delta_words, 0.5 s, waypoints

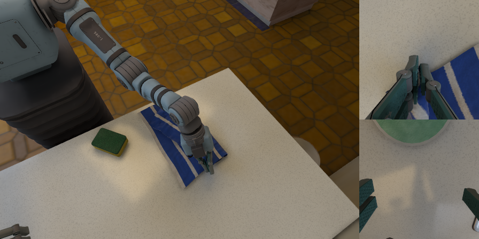R -452 600 -36, 0 100 0, -85 0 -52, 120. L 82 643 192, 33 87 -36, -94 30 -15, 2. Camera 678, -1 87 49, 100 1 0

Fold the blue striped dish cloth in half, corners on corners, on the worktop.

R right 0 open 1 L left 32 up 3 near 20 tipaway 1 cw 5 tipleft 2 open 3
